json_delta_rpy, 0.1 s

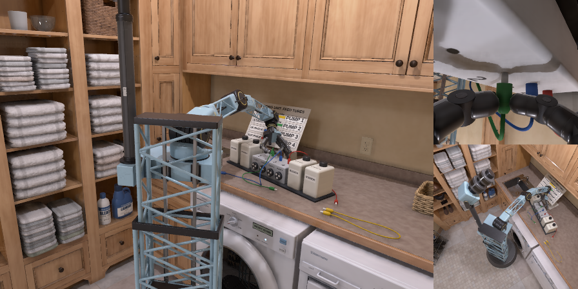R 723 -344 1102, -77 -10 -63, 12 -99 2, 10, tips 0 -19 158, 30 94 176, 0 14 161, -30 95 176. Base. Camera -1171 -322 1669, 95 16 -27, 18 -98 2

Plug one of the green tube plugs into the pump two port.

{"arm": {"grip": 0.00}}
